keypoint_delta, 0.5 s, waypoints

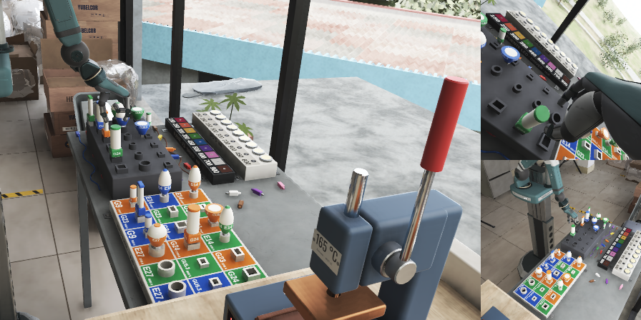R -331 555 1409, 0 100 0, 91 0 42, 27, tips 15 18 124, 15 75 125, 6 44 74. Base. Camera 787, 4 42 90, 100 -10 0

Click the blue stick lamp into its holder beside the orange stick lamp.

R500500500496500498504500502t500499500m500500499 B354500499
